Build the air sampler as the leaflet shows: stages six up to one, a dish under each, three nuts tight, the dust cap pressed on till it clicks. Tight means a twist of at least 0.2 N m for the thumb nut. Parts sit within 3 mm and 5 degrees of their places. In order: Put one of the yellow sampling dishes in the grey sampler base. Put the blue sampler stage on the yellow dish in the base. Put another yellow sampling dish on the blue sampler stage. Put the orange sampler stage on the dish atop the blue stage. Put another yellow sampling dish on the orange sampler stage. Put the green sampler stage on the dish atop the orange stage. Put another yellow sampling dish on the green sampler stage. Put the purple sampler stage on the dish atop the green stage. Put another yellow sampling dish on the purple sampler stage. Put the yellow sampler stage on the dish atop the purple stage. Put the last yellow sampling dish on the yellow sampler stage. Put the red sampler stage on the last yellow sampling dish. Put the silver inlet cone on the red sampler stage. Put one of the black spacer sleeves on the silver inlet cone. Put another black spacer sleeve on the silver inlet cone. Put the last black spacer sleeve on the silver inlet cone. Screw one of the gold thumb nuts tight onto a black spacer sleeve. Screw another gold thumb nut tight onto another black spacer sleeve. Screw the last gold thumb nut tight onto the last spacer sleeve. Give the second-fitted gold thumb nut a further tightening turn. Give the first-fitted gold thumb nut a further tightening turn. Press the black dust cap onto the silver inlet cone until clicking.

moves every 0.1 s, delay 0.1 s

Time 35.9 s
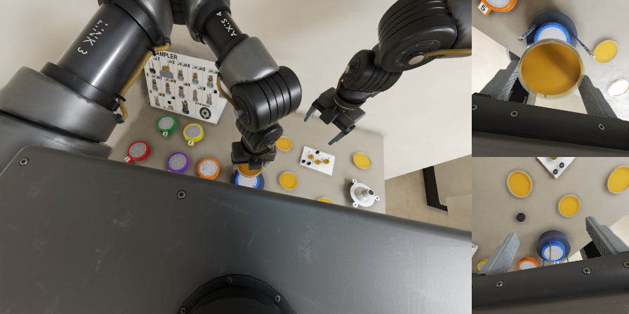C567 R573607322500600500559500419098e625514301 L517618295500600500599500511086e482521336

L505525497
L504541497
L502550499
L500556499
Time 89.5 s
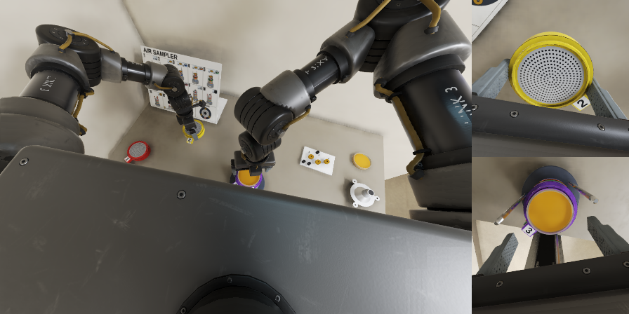C567 R518629294500600500599500511101e565530322 L451668360500600501536501407105e408557339

R546481513 L532458469499512500500e515470508
R556492516 L533458468499512500500e519472508
R559498516 L534458467499512501500
R558505515e563503483 L533458467499512501500
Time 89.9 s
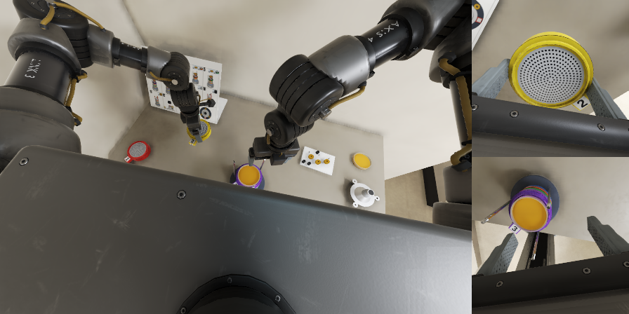C567 R534617299499600500599500511101e585521319 L464648347501600501519501402105e413546342

R556510514 L532457468500513500500
R554516513 L531458468499512500500
R553520512500500499500 L532459467499512500500
R553523512 L534461466499512500500
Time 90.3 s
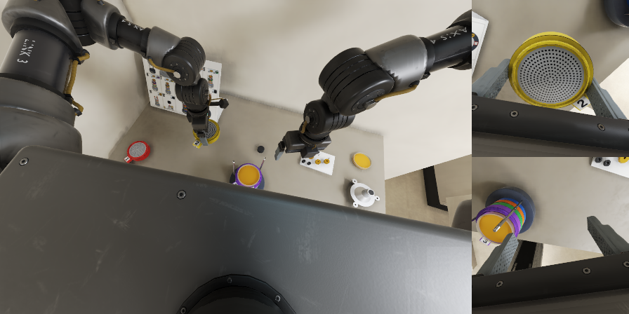C567 R556620305499600500599501511101e610524312 L476632335500600501502501400105e423535345

R553524511 L537464464500513500500e546467500
R553524510 L539470462500512500500
R554524510e542516467 L541477459499512500500
R554523510e538515466 L542487458499512500500
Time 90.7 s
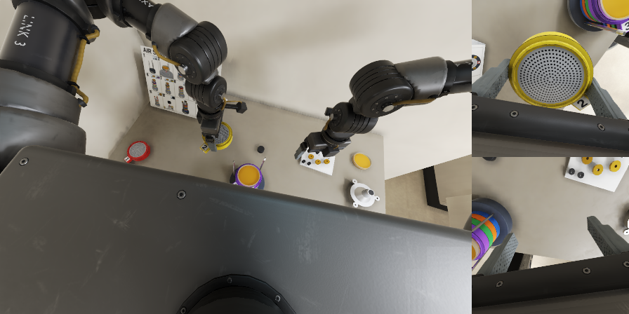C567 R577629309500600500599500511101e630533302 L490618321500600501485501401105e441523345

R554522510e533512467 L543496457499513500500
R554522510 L542503459500512500500
R554522510 L539507461500511500500
R554523510 L533507467500509500500
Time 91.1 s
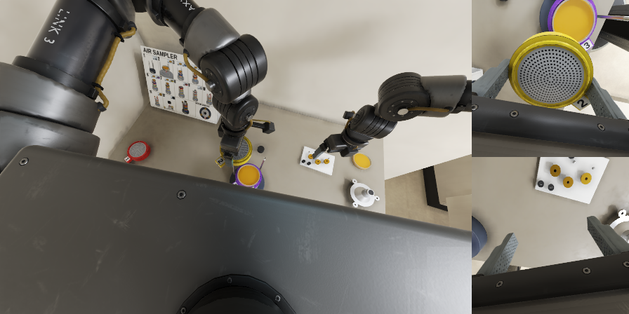C567 R595637313500600500599500511101e644538289 L505615307500600500471500404105e466520341

R553523510 L525505474500507500500
R552523510 L514503486
R551523510e511518481
R551523510e508516485
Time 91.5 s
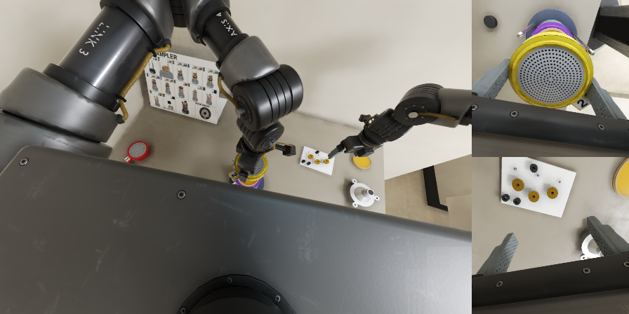C567 R619648318500600500599500511101e650544280 L517618295499600501460500408105e482523336

R551524510
R553524510
R552523510 L500499499
R551522509
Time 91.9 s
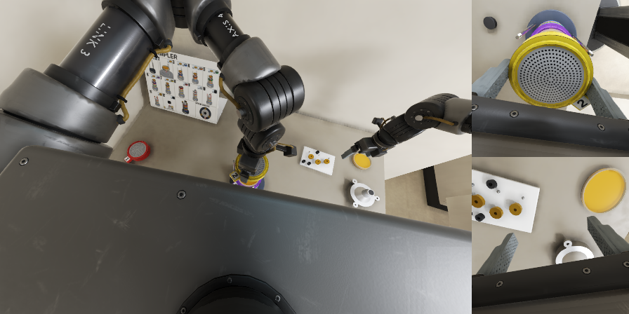C567 R639657322500600499599500511101e653550276 L518618295500600500460500408105e482523336

R546520509
R539517508
R530513507
R517507504
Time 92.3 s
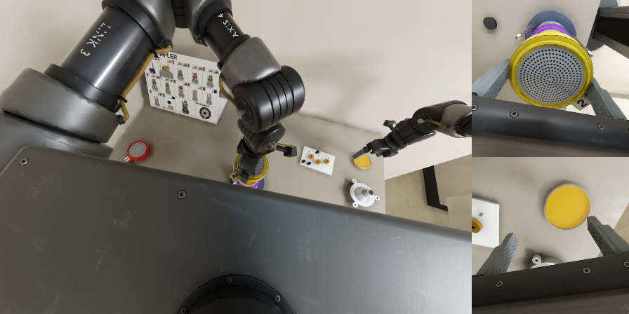C567 R658665326500600500599500511101e650556279 L518618295500600501460500408105e482523336

R506502501
hold
hold
L499510500
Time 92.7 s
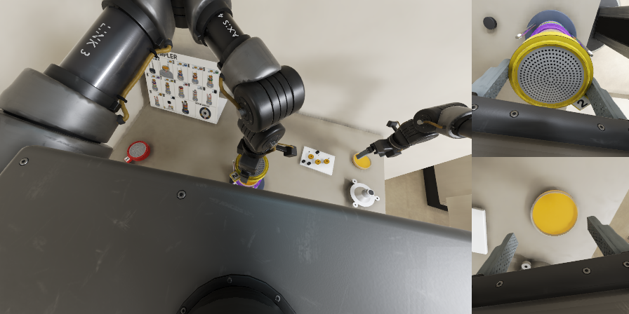C567 R663667327500600500599500511101e649558280 L518618295500600500460500408105e482523336

R500500500 L499522500
L499535500
L500541500
L500542500
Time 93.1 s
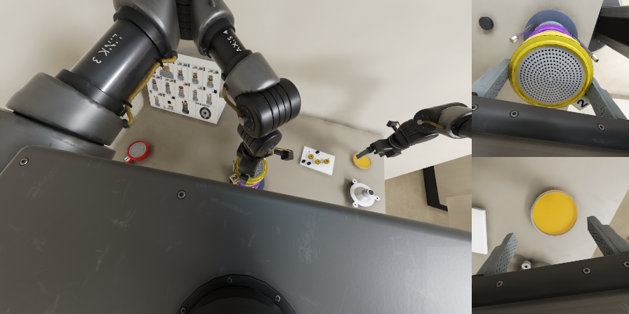C567 R663667327500600500599500511101e649558280 L517625295500600500460500408105e483530337

L499537500e504530500
L499529500
L500521500
L500514499
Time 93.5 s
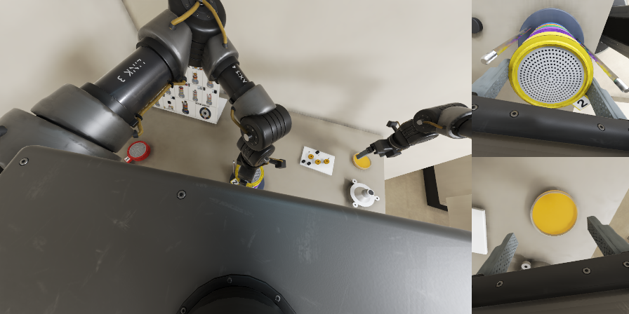C567 R663667327500600500599500511101e649558280 L517639295500600500460500408105e485543337

L500509500
L499506500
L499505500
L499503500
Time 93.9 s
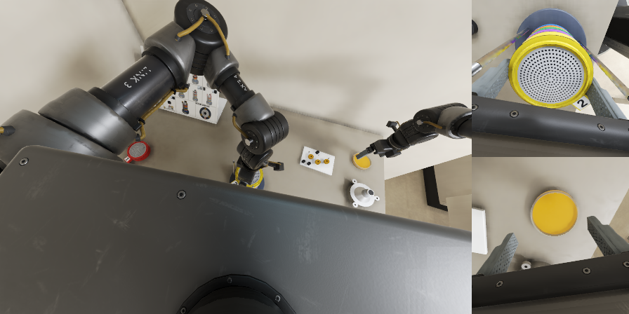C567 R663668327500600500599500511101e649558280 L517645295500600500460500408105e485547337

hold
hold
L500500500
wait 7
R503510499 L500500500500500500514
R505520497 L500501500
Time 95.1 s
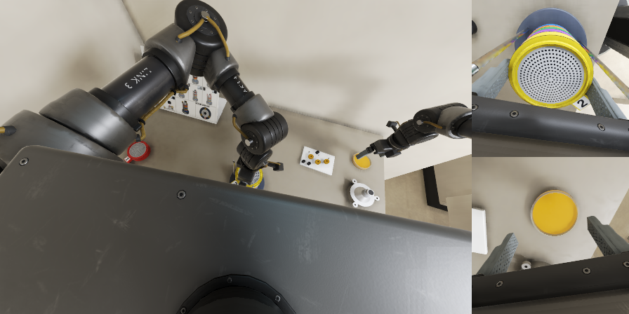C567 R663668327500600500599500511101e649558280 L517646295500600500460500408105e485548337

R505529497
R504530498
R502526499
R501519500500500500482
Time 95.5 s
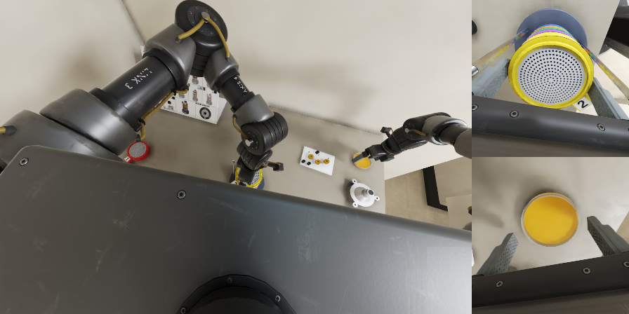C567 R664679326500600500599500511101e645566282 L517646295500600500460500408110e485548337

R500511500
hold
hold
hold
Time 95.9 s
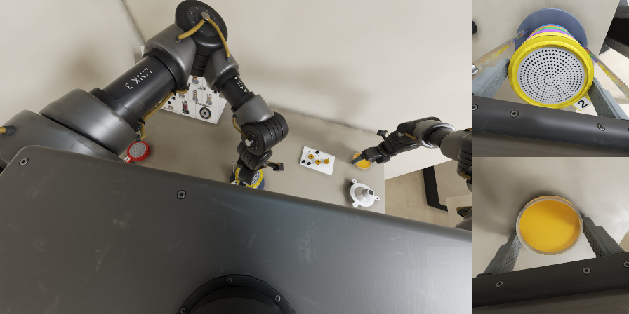C567 R665683326500600500599500511087e642571284 L517646295500600500460500408110e485548337

hold
R499500500500500500495
hold
R499498500 L499497499
R499489500 L500486499
R497479500 L500472500
R485469498 L500456500
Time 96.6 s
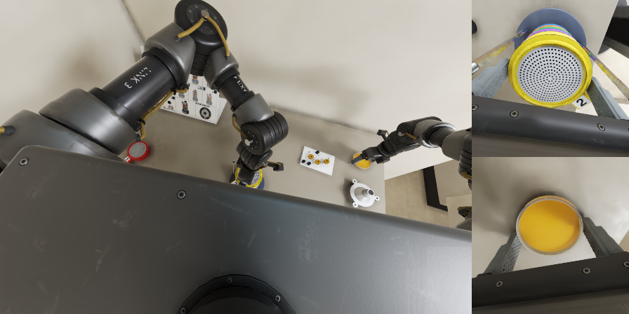C567 R664681325500600499599500511087e643570283 L517644294500600500460500408110e485546337

R472464494 L498447501
R460463492 L491448505500497500500
R453466491500500500500 L481458512499492500500
R449470491 L466475522499484500500
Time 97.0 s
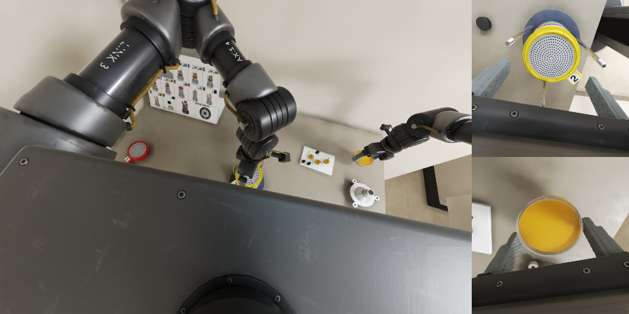C567 R657670324500600500599500511087e650558277 L517628295500600501460501408110e482530338

R448472492 L455492530500478500500e443489518
R447475492e501485502 L448504534500474500500e438499516
R446476492e497486508 L448510533500474500500
R446477490 L448514530500473500500
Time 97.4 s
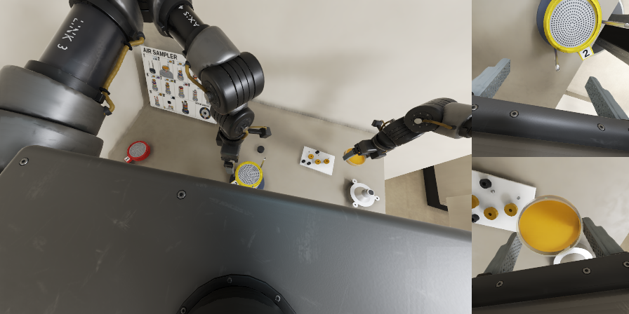C567 R638658321501600501599499511087e653551274 L503619304500600500483500402110e461524343

R447477490 L449518528500473501500
R447477490 L449522526500473501500
R446477491 L449527523500474500500
R446476491 L449530519500474500500
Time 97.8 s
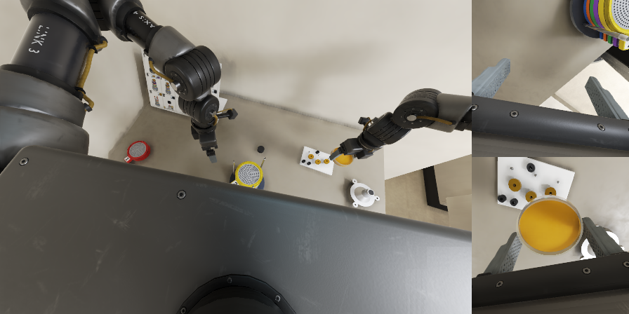C567 R617649317500600501599499511087e651547279 L483625316500600500520500402110e435531346

R446476491 L448531516500473500500e438525487
R447475491e475485532 L447530512501473500500e440522483
R448474491e471483534 L446528510501474500500e439519477
R448473491e467480535 L445525509501474500500
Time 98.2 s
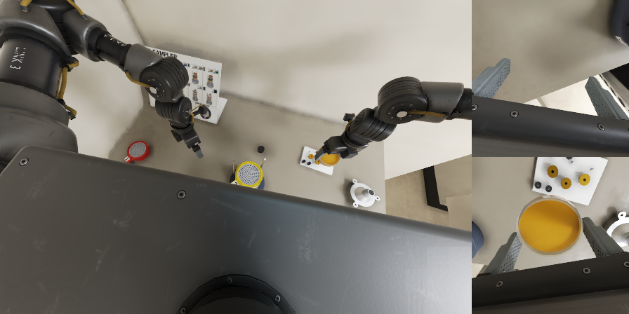C567 R594638312500600500599500511087e643543290 L460638323500600499557499418110e410541341

R448474490e460473536 L443523509500473500500
R449474490e455469535 L442520509500473500500
R448475490e451471533 L441518510500473500500
R447475489 L442517510500474500500
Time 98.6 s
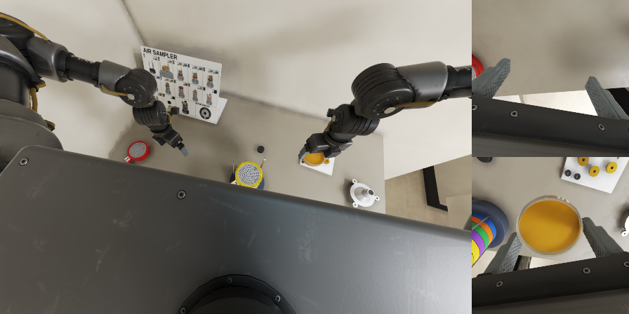C567 R574628309500600500599500511087e628533304 L438648327500600500583499444110e386547328

R447477488 L442516510500474500500e457511456
R447480487 L443516511501474501500e463512458
R446483487 L442517511501473501500e471506464
R445488486 L442518512501473500500e479504470
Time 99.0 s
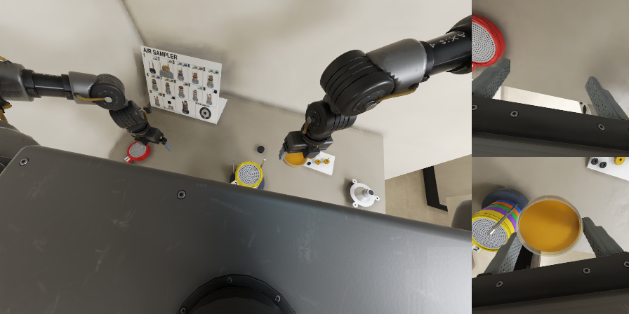C567 R553619304500600500599500511087e606524314 L415655330500600499597500477110e369550311

R445493485 L442519512500473500500e483503475
R447499484 L445519511500474500500e488503481
R451503485 L449518509500476500500e492505486
R459506487 L457515508501481501500e495504491
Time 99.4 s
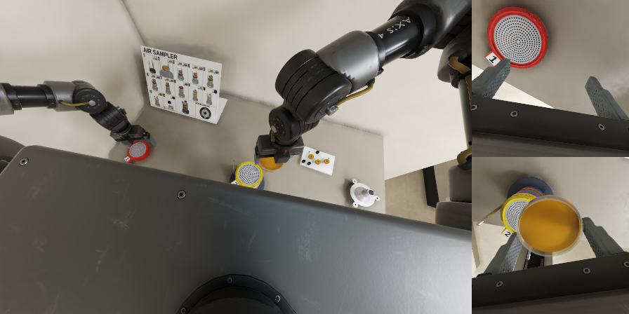C567 R531616298501600500599499511087e581521320 L393662335500600499599500514110e362551301

R468506490 L466511506501485501500
R482504494 L481506504
L493502501500497500500
hold
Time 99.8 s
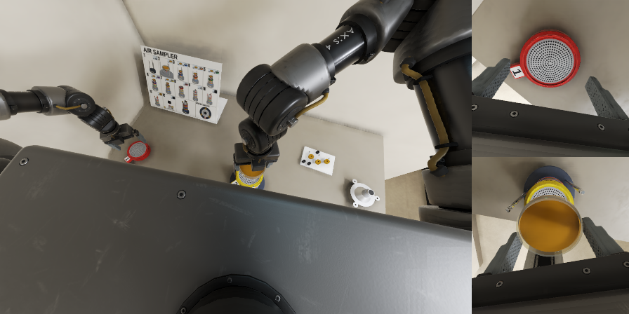C567 R518618293501600500599499511087e566523321 L379667337500600500594500534110e361553298

hold
hold
hold
R499511500
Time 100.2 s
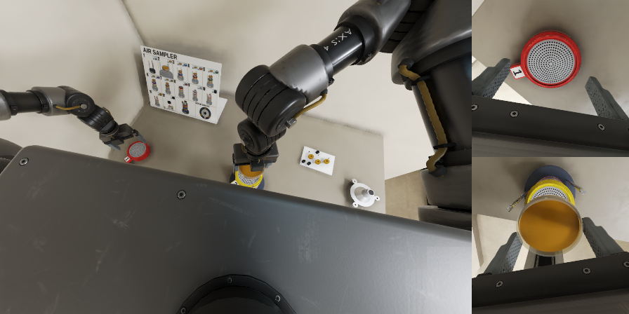C567 R518618294500600500599500511087e565523321 L378667337500600500594500534110e360553298

R500524500
R501536500
R501539501
R501535500
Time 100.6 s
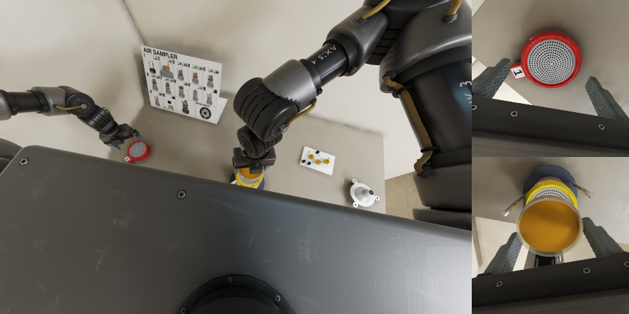C567 R518624294500600500599500511087e564530322 L378667337500600500594500534110e361553298

R500527499
R500518499
R500512500
R500508500
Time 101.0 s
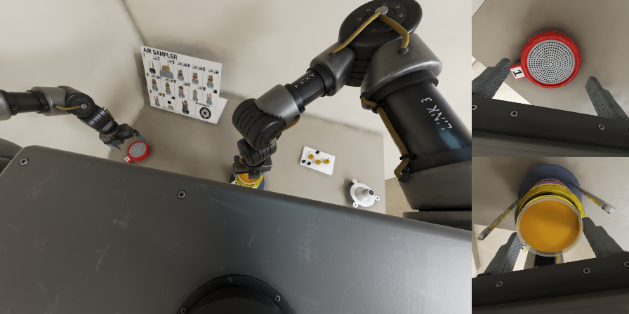C567 R518638294500600500599500511087e563541323 L378667337500600500594500534110e361553298

R500506500
R500504500
hold
hold
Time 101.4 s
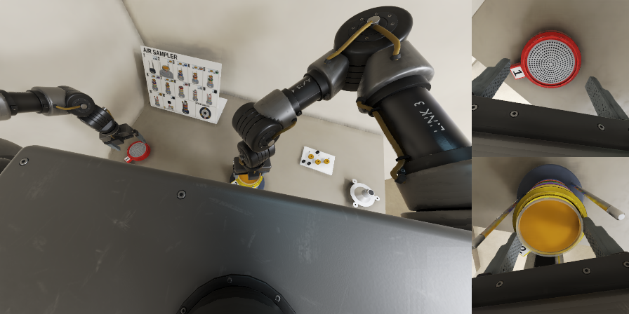C567 R518640294500600500599500511087e563544323 L378667337500600500594500534110e361553298

R500500500
L500500500
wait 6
R500500500500500500514 L502510498
R500500500500500500511 L503521497
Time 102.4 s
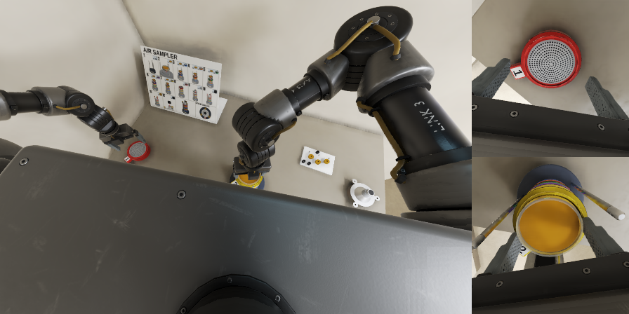C567 R518640294500600500599500511087e563543323 L378667337500600500594500534110e361553298

L503529497
R501500500 L502529499
L501525500
L500519500
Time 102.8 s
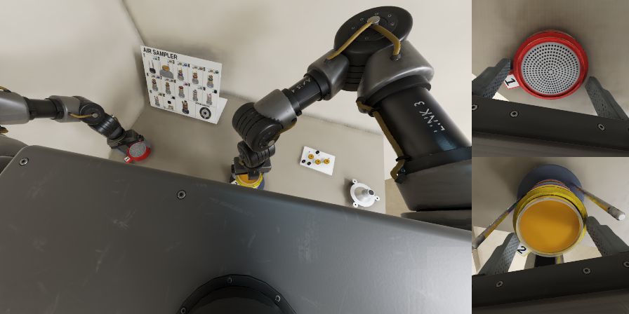C567 R518640294500600500599500511098e563543323 L379677336500600500594500534110e364558302

L500510500
L500504499
hold
L501500500500500500460
L501500500500500500460
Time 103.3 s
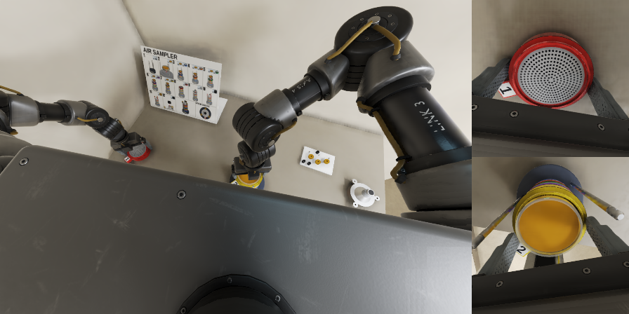C567 R518640294500600500599500511098e564544323 L379682336500600500594500534110e366561304

L500500500500500500460
L500500500500500500490
L500500500500500500490
L500500500500500500490
R500498500 L500498500
R500487500 L501489500
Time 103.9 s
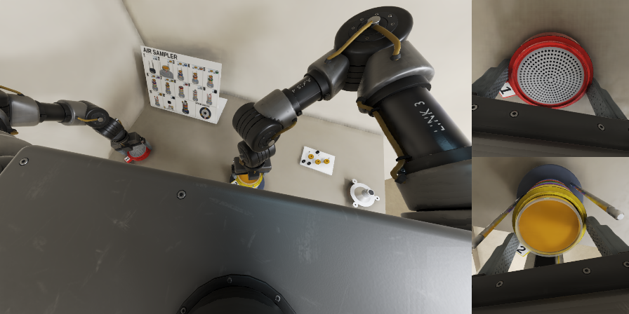C567 R518640294500600500599500511098e563544323 L379682336500600500594500534105e366561304

R500473500 L504479499
R500458499 L514468498
R503451500500500500460 L526462496500501500500
R518456505500503500460 L538461496500502500500
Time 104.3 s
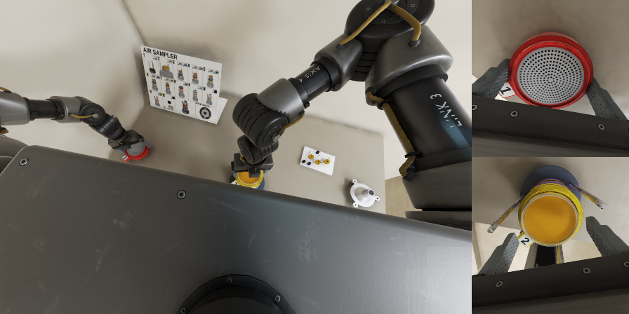C567 R518631294500600500599500511098e564535322 L381675336500600500594500535105e363557301

R536468512500506500460 L546464494500503500500e503487507
R550483517499509500460 L550468493499503500500
R557492519499510500500 L552470493499503500500
R559500516500511500500e566497486 L553472492499503500500
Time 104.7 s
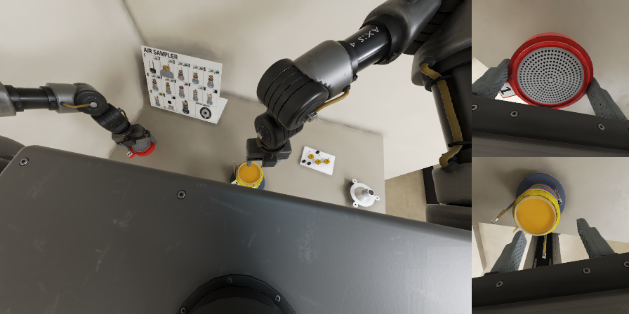C567 R529617298500600500600500505067e580523321 L398661334500600501595500531105e363552302

R558505513500511500500 L552474491
R557511508500511500500 L552474490500502500500
R556516505500510499500 L551475491500503500500e529491534
R556521499500510499500 L553474492e534489537
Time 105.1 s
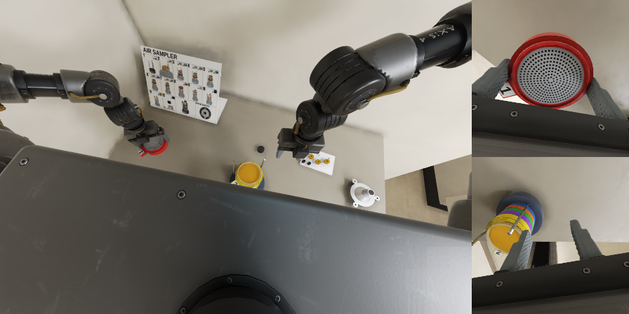C567 R552618304499600500599501490056e606524314 L418650331500600500596500529105e369550311

R556523495500511500500 L552474492499503500500e540486538
R555523491500511500500 L552473492e542486537
R555522489501511500500 L552473492500503500500
R554520487501510499500 L551471492500503500500
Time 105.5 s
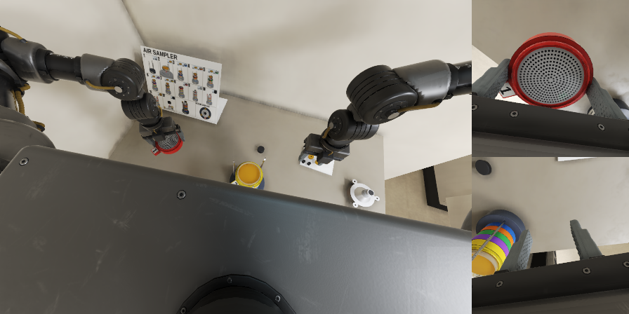C567 R573627302500600499597500475056e628532303 L438640328500600500597500525105e384545326

R555519486500511499500 L551471492500503500500e557471531
R555519486500511500500 L551472491499502500500e560465527
R555520486500511500500 L551472490499502500500e562468521
R555520485500510500500 L551473488499503500500e559473516
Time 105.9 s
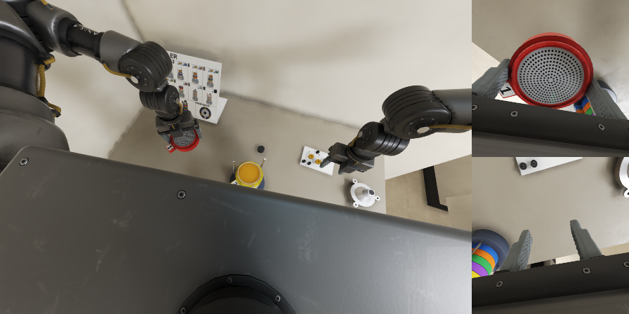C567 R595635298500600500592500461056e648539284 L458629325500600500598500522105e405535339

R554521485500510500500 L551474486500503500500
R554520486501511499500 L551477483500503500500
R554522485501511499500e518508449 L551480480
R554522485500511499500e513507455 L550485475500502499500
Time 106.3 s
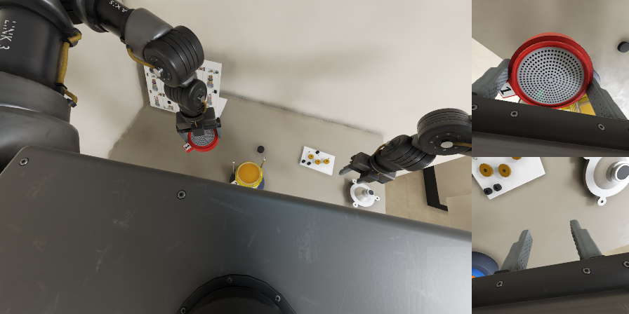C567 R616643292500600500586500449056e660545262 L478619320500600500598500518105e429525344

R554522486500511500500e510505459 L550489472500503499500
R551520487500510500500e507505465 L548496468
R548518489501509500500e505507468 L546501465499503500500
R540515490501508500500e503507476 L542505465
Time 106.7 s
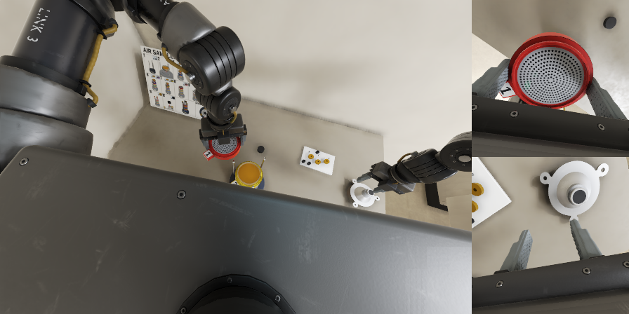C567 R638652287500600499577500437056e664547245 L498615310500600500599500515105e455521344

R532512492500506499500e502505483 L539506467500502500500
R518506496500503499500 L533505472500502500500
R507502499 L526504478500502499500
L515502488
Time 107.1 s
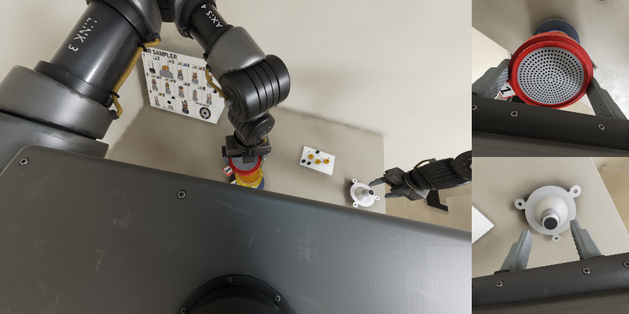C567 R651657284500600500572500430056e665549239 L514617297499600500599501512105e477522338

hold
hold
hold
R500500500
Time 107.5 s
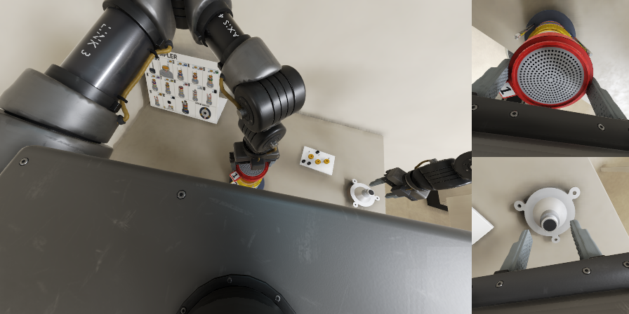C567 R651657284500600500572500430056e665549238 L518617294500600500599500511105e482523336

hold
hold
R501500500
hold
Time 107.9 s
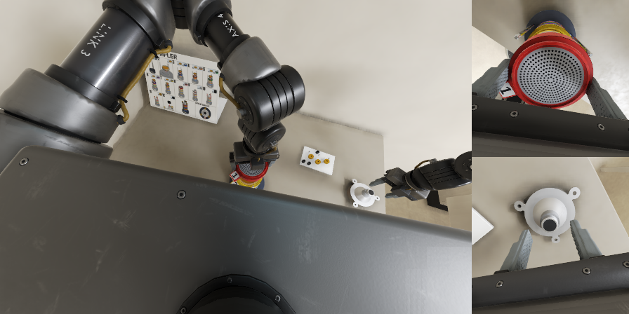C567 R651657284500600500572500430056e665549239 L518617294500600500599500511105e482523336

R500500500
hold
hold
L500511500
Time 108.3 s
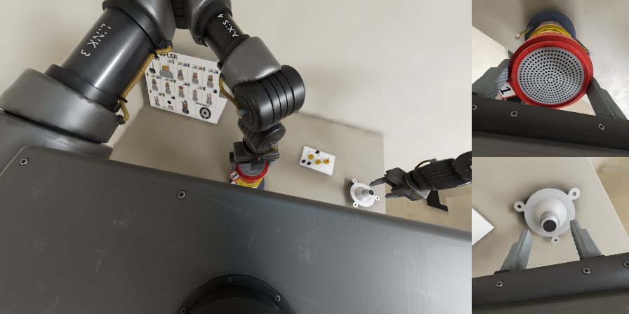C567 R651657284500600500572500430056e665549239 L518617294500600500599500511105e482523336

L500524499
L500536499
L500539500
L499535500e506530499
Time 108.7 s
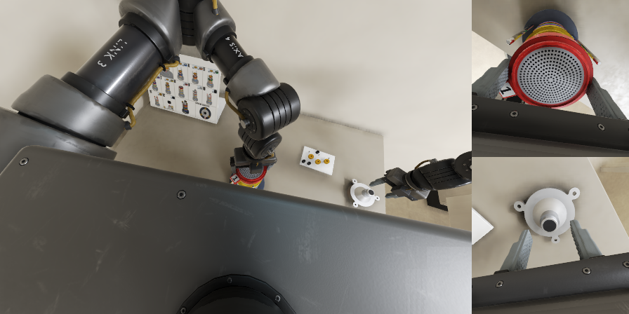C567 R651657284500600500572500430056e665549239 L518628294500600500599500511105e484531337

L499527500e504522499
L499518500e503513499
L499511500e501511499
L500508500e501508500
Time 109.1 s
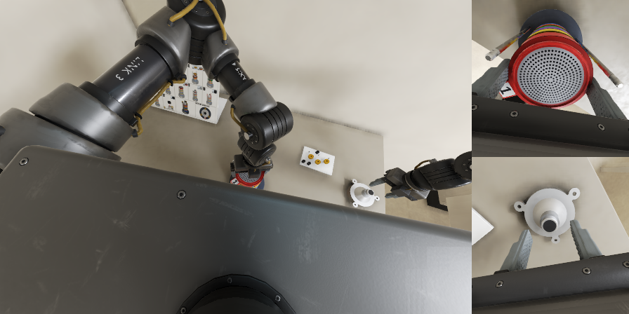C567 R651658284500600500572500430056e665550239 L518638294500600500599500511105e485541337

L499506500
L500503500
hold
hold
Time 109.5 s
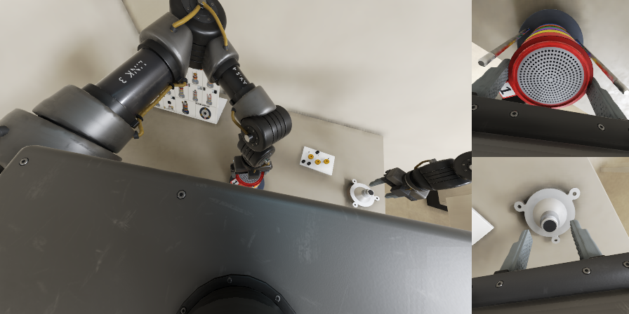C567 R651658284500600500572500430056e665549239 L518640294500600500599500511105e485543337

L500499500
hold
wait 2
R497510498 L499500499500500500514
R494520497 L499501499
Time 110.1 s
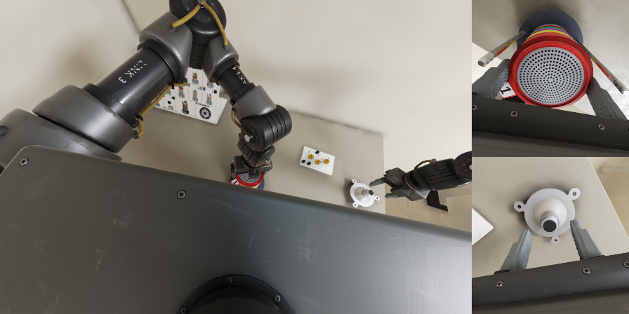C567 R651658284500600500572500430056e665549239 L518640294500600500599500511105e485543337

R495528497
R497529499
R499526500
R499520500
